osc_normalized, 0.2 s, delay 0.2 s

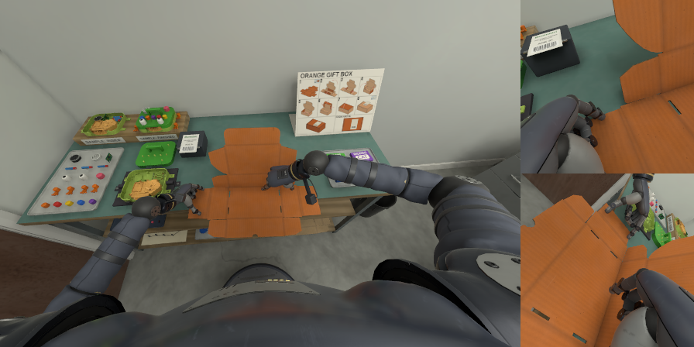R 445 -108 72, 20 -6 -98, 12 99 -4, 69, tips 15 -12 123, 15 101 125, 6 44 74, -10 40 66, -21 39 60. L 456 206 14, -3 -43 -90, -100 3 1, 67, tips 16 10 122, 15 -101 125, 6 -43 74, -10 -40 67, -21 -39 60. Base. Head -6 56. Camera 119 -9 669, 56 -6 -83, -10 -99 0

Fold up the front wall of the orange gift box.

[-0.005, 0.003, -0.098, 0.015, -0.003, -0.014, -0.45, 0.000, 0.000, 0.000, 0.000, 0.000, 0.000, 0.000, 0.000, 0.000, 0.000, 0.000, 0.000, 0.000, 0.000, 0.000, 0.000, 0.000, 0.000, 0.000, 0.000, 0.000, -0.07, 0.000, 0.000, 0.000, 0.000, 0.000, 0.000, 0.000, 0.000, 0.000, 0.000, 0.000, 0.000, 0.000, 0.000, 0.000, 0.000, 0.000, 0.000, 0.000, 0.000]
